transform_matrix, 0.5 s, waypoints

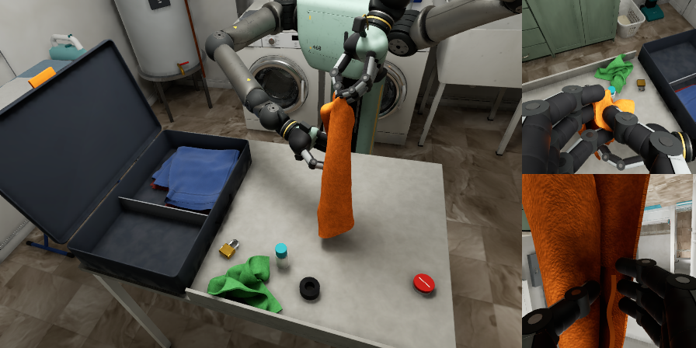R 570 285 247, 9 97 -22, -100 9 -1, 15, tips 0 -17 145, 23 15 146, 0 15 146, -23 16 147. L 576 292 461, 75 -5 -66, -7 -100 0, 2, tips 0 3 144, 23 -13 143, 0 -17 149, -23 1 145. Base. Camera 1144 589 853, -50 -51 -70, -64 76 -10
right matrix: -0.015 -0.996 0.090 0.570 -0.221 0.092 0.971 0.285 -0.975 -0.005 -0.221 0.247; gripper: 0.015; thumb: 0.000 -0.017 0.145; index: 0.023 0.015 0.146; middle: 0.000 0.015 0.146; ring: -0.023 0.016 0.147
left matrix: 0.663 -0.068 0.745 0.576 -0.046 -0.998 -0.051 0.292 0.747 0.000 -0.665 0.461; gripper: 0.002; thumb: 0.000 0.003 0.144; index: 0.023 -0.013 0.143; middle: 0.000 -0.017 0.149; ring: -0.023 0.001 0.145
base: 0.000 0.000 0.000

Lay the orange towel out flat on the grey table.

right matrix: -0.015 -0.996 0.090 0.569 -0.221 0.091 0.971 0.286 -0.975 -0.005 -0.221 0.247; gripper: 0.006; thumb: 0.000 -0.012 0.145; index: 0.023 0.012 0.146; middle: 0.000 0.012 0.146; ring: -0.023 0.010 0.147
left matrix: 0.663 -0.069 0.746 0.576 -0.047 -0.998 -0.050 0.291 0.747 -0.001 -0.664 0.461; gripper: 0.000; thumb: 0.000 -0.019 0.129; index: 0.023 -0.014 0.143; middle: 0.000 0.007 0.140; ring: -0.023 0.010 0.140
